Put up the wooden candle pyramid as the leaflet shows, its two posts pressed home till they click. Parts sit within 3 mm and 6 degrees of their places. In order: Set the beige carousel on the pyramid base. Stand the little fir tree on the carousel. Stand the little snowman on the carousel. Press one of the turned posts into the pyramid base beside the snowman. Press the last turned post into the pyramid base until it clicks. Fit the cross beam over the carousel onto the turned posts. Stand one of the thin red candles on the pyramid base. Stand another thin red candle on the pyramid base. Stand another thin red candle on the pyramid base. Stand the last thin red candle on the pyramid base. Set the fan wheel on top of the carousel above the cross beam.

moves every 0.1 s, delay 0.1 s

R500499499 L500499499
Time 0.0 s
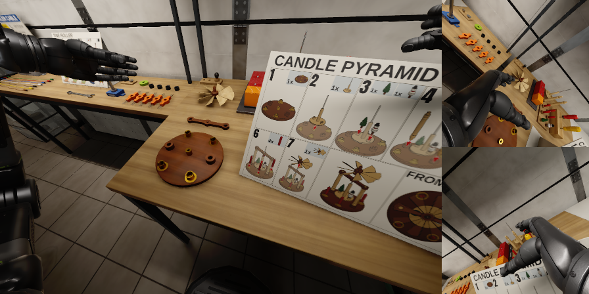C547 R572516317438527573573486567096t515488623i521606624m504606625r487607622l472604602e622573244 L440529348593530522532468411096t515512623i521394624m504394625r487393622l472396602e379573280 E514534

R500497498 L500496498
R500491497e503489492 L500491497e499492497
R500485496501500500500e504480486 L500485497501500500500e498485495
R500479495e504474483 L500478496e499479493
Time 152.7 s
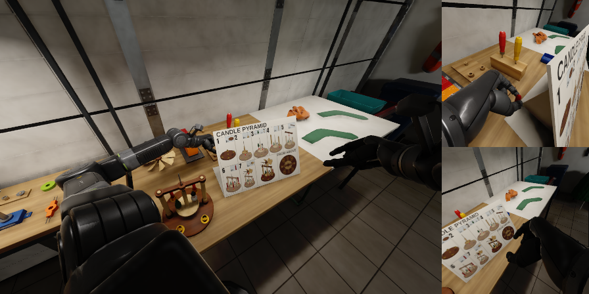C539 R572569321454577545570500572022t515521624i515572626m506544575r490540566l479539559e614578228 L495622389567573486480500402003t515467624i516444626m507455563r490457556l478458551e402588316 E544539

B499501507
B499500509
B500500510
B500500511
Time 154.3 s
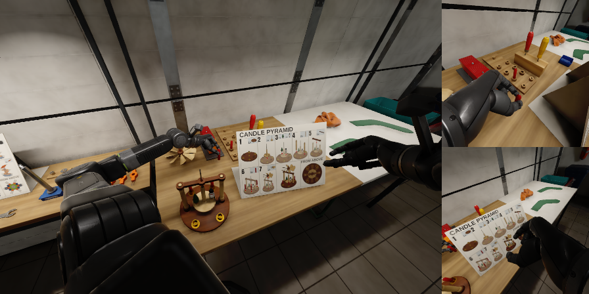C539 R572569321454577545570500572022t515521624i515572626m506544575r490540566l479539559e615578228 L495622389567573486480500402003t515467624i516444626m507455563r490457556l478458551e402588316 E544539

B499501517
B499501517
B499500516
B500500515
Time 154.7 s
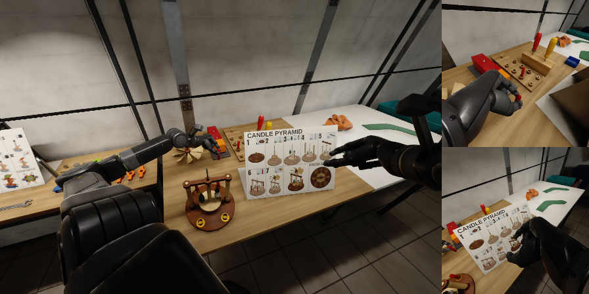C539 R572569321454577545570500572022t515521624i515572626m506544575r490540566l479539559e614578228 L495622389567573486480500402003t515467624i516444626m507455563r490457556l478458551e402588316 E544539

B500501514
B500501514
B499500513
B499500511
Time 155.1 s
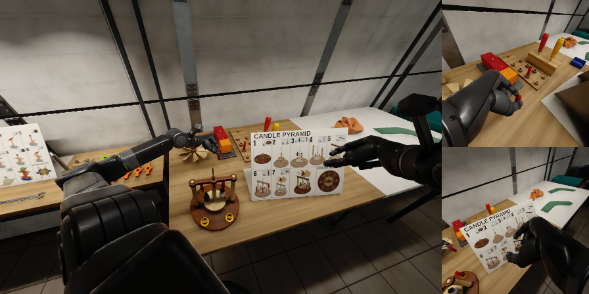C539 R572569321454577545570500572022t515521624i515572626m506544575r490540566l479539559e614578228 L495622389567573487480500402003t515467624i516444626m507455563r490457556l478458551e401588316 E544539

B500500510
B500500509
B500501507
B500501505
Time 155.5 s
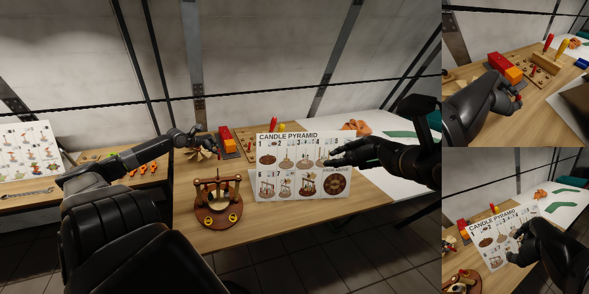C539 R572569321454577545570500572022t515521624i515572626m506544575r490540566l479539559e615578228 L495622389567573487480500402003t515467624i516444626m507455563r490457556l478458551e402588316 E544539

B500500505
B500500491
B500499478
B501499482
